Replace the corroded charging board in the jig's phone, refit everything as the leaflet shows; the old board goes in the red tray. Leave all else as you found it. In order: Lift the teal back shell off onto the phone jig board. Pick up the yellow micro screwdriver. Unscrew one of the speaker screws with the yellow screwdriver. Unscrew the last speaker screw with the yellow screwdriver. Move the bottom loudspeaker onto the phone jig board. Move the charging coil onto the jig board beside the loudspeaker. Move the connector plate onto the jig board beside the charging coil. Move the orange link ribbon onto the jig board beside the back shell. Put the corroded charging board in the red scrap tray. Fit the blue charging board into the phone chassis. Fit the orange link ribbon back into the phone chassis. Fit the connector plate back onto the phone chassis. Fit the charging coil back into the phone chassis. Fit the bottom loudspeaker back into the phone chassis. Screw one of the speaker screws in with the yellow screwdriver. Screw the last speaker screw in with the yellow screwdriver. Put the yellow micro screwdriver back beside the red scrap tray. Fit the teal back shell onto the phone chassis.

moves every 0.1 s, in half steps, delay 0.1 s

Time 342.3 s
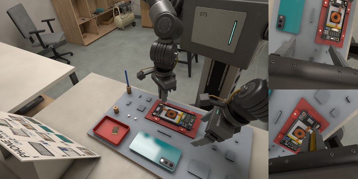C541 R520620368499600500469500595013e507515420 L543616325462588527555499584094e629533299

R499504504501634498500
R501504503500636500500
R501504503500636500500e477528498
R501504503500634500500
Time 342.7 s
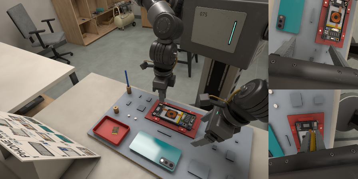C541 R520620368500600500551500586013e501520421 L543617325462588527555499584094e629533299

R503504503501636498500
R503504503501636498500
R504504501501636498500e484526499
R502504501500634500500
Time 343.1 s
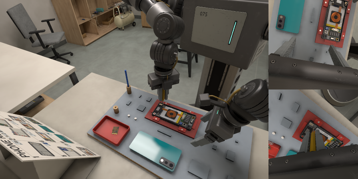C541 R520620369500600499599500514013e497525421 L543617325462588527555499584094e629533299

R502504501503636499500
R503504499501636498500
R503504499501634498500e491524495
R503504499500634500500e499508496
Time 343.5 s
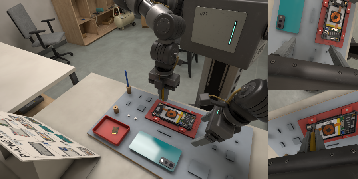C541 R521620369500600499573500432013e494530420 L543617325462588527555499584094e629533299

R503504499501634498500
R501504498501634498500e503500499
R501504498501636498500
R499504497501636498500e505496498
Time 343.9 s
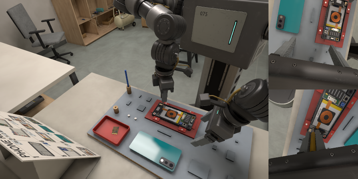C541 R521620368500600499494499400013e494531420 L543617325462588527555499584094e629533299

R499504497501636498500e499506497
R498504499501636498500e503496499
R498504499500636500500e501504498
R498504499500634500500e496508499
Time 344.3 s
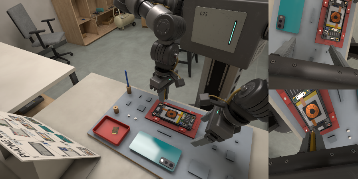C541 R521620368500600500418499443013e494531420 L543616325462588527555499584094e629533299

R497504501501626498500e497504501
R497498501501586498500
R500492500501532498500
R502492501500460500500
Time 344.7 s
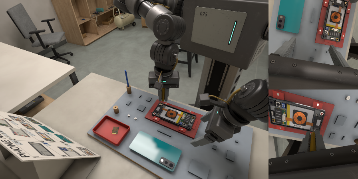C541 R520620368500600500401500517013e494531420 L543617325462588527555499584094e629533299

R502494501500406500500e511472504
R503498503500374500500
R504498501500368500500
R504500501500366500500
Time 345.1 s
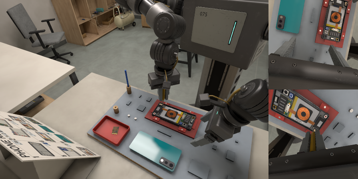C541 R520619368500600500404500471013e496527420 L543616325462588527555499584094e629533299

R501500503499366502500
R499500502497366501500
R501500503498366499500
R499498504500368500500e518474502
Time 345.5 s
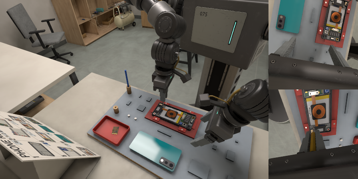C541 R521619368499600500463500407013e499523420 L543617324462588527555498584094e629533299

R499498504500366500500
R499498502500366500500
R499500502500366500500e525472500
R499500502500366500500
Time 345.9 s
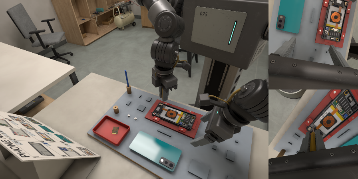C541 R521619368500600500548500412013e502518421 L543617325462588527555498584094e629533299

R497500503500366500500
R497500501498366499500e510490501
R496500501498366499500e499498502
R498500499498366499500e497502501
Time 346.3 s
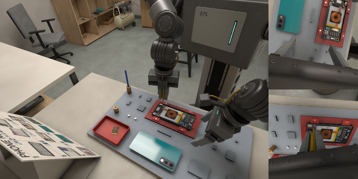C541 R520619369500600500599500483013e506514421 L543617325462588527555499584094e629533299

R498500499500366500500e496504499
R498498499499366502500e501502498
R499498497500366500500e498502499
R499500497500366500500e503500499
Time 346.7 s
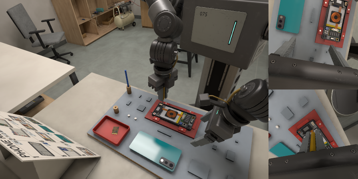C541 R520619369500600500575500566013e506514421 L543616325462588527555499584094e629533299

R499500497500364500500e499504497
R501500498500366500500
R501500498500374500500e511492498
R500500500500414500500
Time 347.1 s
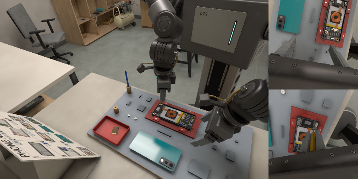C541 R520619368500600500497500600013e506514421 L543617325462588527555498584094e629533299

hold
R500500500500492500500
hold
hold
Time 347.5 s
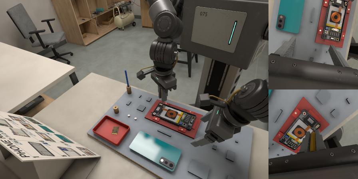C541 R520619368500600500460500592013e508513420 L543617325462588527555498584094e629533299

hold
R502502501
R499506502
R499508502
R499508502500506500500
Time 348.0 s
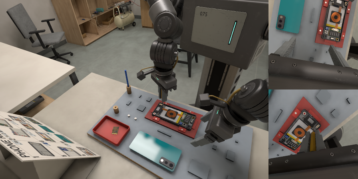C541 R520620368500600500460500592013e508513420 L543617325462588527555499584094e629533299

R500506500500546500500
R499506502500592500500
R499504502500624500500
R501504503500630500500
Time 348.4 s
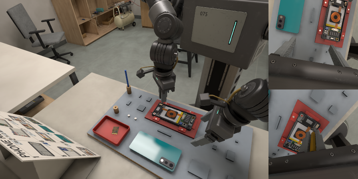C541 R520620368500600500486500599013e506515420 L543616325461588527555499584094e629533299

R501504503500630500500
R501504503500632500500
R501504503498632499500e476526502
R501506503499632497500
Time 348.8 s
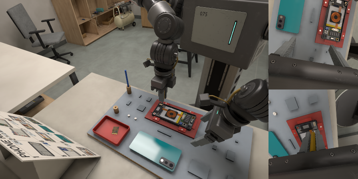C541 R520620368499600500566501575013e500520420 L543617325462588527555499584094e629533299

R501504503501632498500
R502504501501632498500
R502504501501632498500 L500500500
R502504501500632500500e489526496
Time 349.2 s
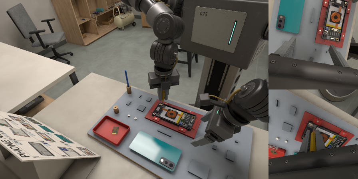C541 R520620369500600499600500499013e496525421 L543617325462588527555499584094e629533299

R503504499501632498500
R503504499501632498500
R503504499501632498500e493518495
R503504499501632498500e502506494
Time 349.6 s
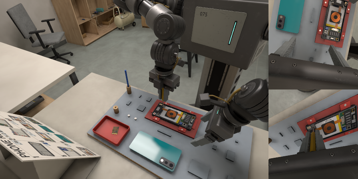C541 R521620369500600499564500423013e494530420 L543616325462588527555499584094e629533299

R501504498501632498500
R501506498501632498500e503502497
R501504498501632498500
R501506498501632498500e505496498
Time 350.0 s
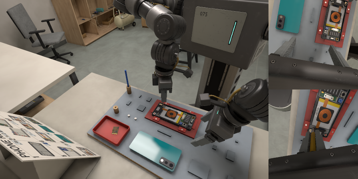C541 R521620368499600499483499401013e494531420 L543617325462588527555499584094e629533299

R499506497501632498500
R498506499501632498500e501500498
R496506499501632498500e498504499
R498506499501624498500
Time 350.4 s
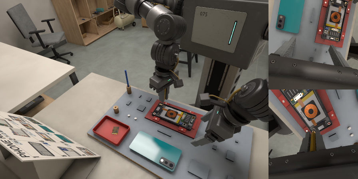C541 R521620368499600499414499449013e494531420 L543616325462588527555499584094e629533299

R498506499500584500500
R498504499500540500500
R498498499
R500492500500498500500
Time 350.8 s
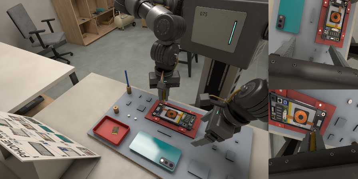C541 R520620368499600500400499504013e494532419 L543616325462588527555499584094e629533299

R498490499500476500500
R499492497500450500500
R498496495500418500500e513478500
R498498495500394500500
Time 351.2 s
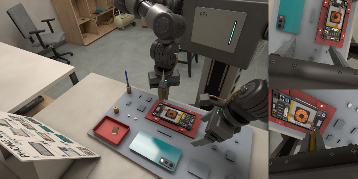C541 R520619367500600500400500490013e494531420 L543616325462588527555499584094e629533299

R498496493500382500500
R498496493500378500500
R496496494500378500500
R495498496500376500500
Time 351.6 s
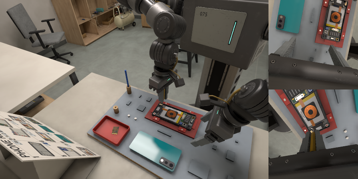C541 R520618366500600500433500426013e497527419 L543616325462588527555499584094e629533299

R495498496498376499500
R496498494498376499500
R494498494499378502500e523472500
R494498494499378502500e528470497
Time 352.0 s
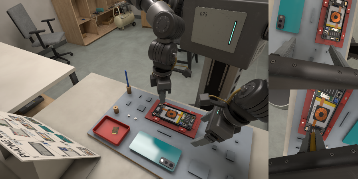C541 R519618365500600500509500400013e499523420 L543616325462588527555499584094e629533299

R494498494500376500500e526472498
R494498494500376500500e524476498
R492498493498378499500e520482498
R491500495500376500500e511492498
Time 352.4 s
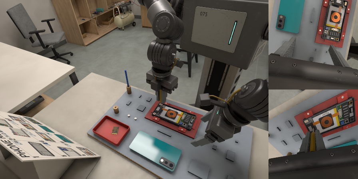C541 R518618364500600500578500438013e505518419 L543616325462588527555499584094e629533299

R492500493500376500500e499504497
R493500491500376500500e499506496
R493500491500378500500e499506496
R493500491499378502500e501506496
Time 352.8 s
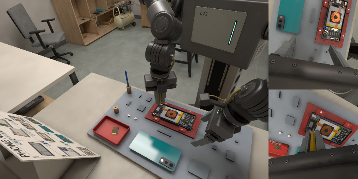C541 R516618362500600500599500515013e506517418 L543616325462588527555499584094e629533299

R494500492500376500500e499508496
R494502492500378500500e498510495
R494502492500380500500e496512494
R495502490500386500500e499508496
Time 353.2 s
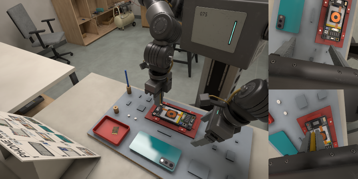C541 R515618361500600500557500582013e506518417 L543616325462588527555499584094e629533299

R494502492500400500500e506502496
R496502494500418500500e503502497
R498500495500438500500
R499500497500458500500
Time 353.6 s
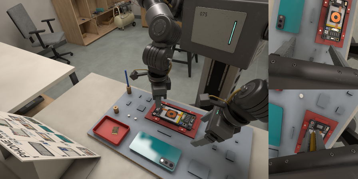C541 R514619359500600500493500600013e506520417 L543617325462588527555498584094e629533299

R499500497500476500500
hold
hold
hold
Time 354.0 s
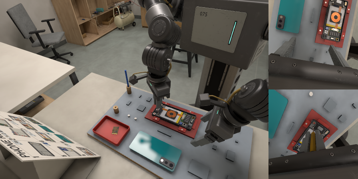C541 R513619358500600500473500596013e507519416 L543616325462588527555499584094e629533299

R500502500
R500506500
R500510500
R502510501500508500500
R502506501500548500500
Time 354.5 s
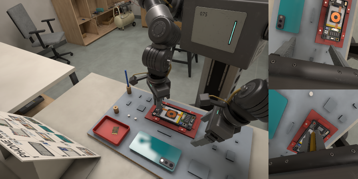C541 R513620358500600500473500596013e507520416 L543616325462588527555499584094e629533299

R501504503500596500500
R499504504500626500500
R499504504500634500500
R501504503500634500500
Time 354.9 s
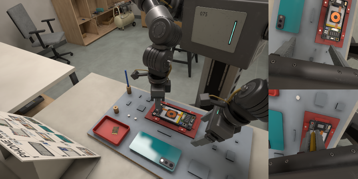C541 R514620359500600500523500597013e504523416 L543616325462588527555499584094e629533299

R501504503500636500500
R501504503501636498500
R501504503501636498500
R501504503501636498500e485526499
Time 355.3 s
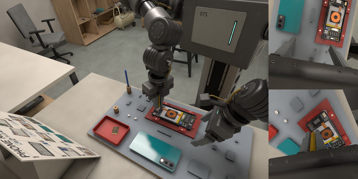C541 R514620359500600500590501544013e499529416 L543616325462588527555499584094e629533299

R504504501500636500500e492518497
R504504501500636500500e501504496
R504504501501636498500e499506497
R503504499501636498500e500502500
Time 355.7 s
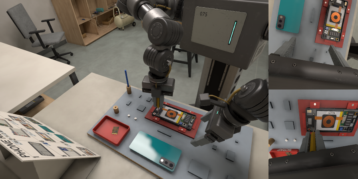C541 R514620359499600499590500457013e498532416 L543616325462588527555499584094e629533299

R503504499501636498500e501506496
R501504498501636498500e505504493
R501504498501636498500e503500497
R501504498501636498500e501504496
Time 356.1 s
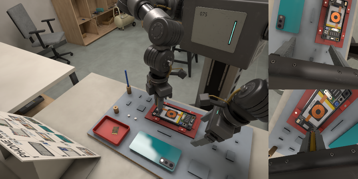C541 R515620359499600499524499403013e498533416 L543616325462588527555499584094e629533299

R501504498501636498500e503502497
R501504498501636498500e501504498
R501504498501636498500e499506497
R498504499501636498500e499504497
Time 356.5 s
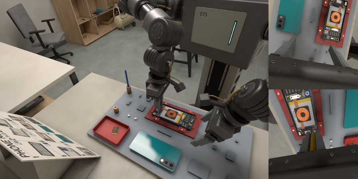C541 R514620358500600500439499420013e498532415 L543617325462588527555499584094e629533299

R498504499501634498500e498504499
R498504499501634498500e500502500
R498504499500626500500
R500498500500586500500
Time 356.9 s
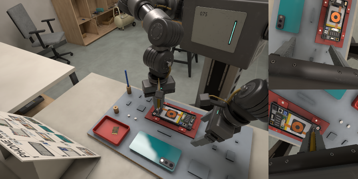C541 R514620358500600500400500497013e498533415 L543617325462588527555499584094e629533299

R500492500500532500500
R500492500500462500500
R502494501500406500500e511472504
R504498501500374500500
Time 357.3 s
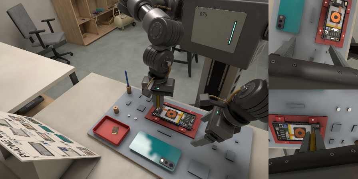C541 R514619358500600500403500524013e498533415 L543617325462588527555498584094e629533299

R504498501500366500500
R502500501500368500500
R501500503500366500500
R501500504500366500500
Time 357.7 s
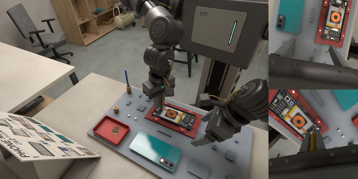C541 R515619358500600500418500443013e501528415 L543616325462588527555499584094e629533299

R501498504500368500500e520468505
R501500504498368499500
R499500502498366499500
R499500502500366500500e510486501
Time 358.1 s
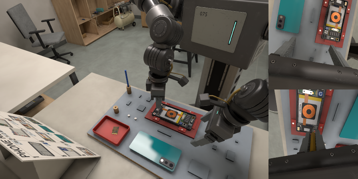C541 R515619359500600500492500400013e505522416 L543616325462588527555498584094e629533299

R499498502499366502500e504494501
R497500503499366502500e497500503
R497500503500366500500e497500503
R497500501500366500500e499498502
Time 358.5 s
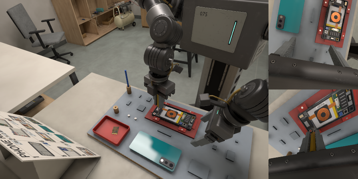C541 R515619359500600500572500431013e506520416 L543617325462588527555498584094e629533299

R497498501500366500500e499498502
R497500501500366500500e499500502
R496498499500366500500e500500500
R496500499500366500500e500500500
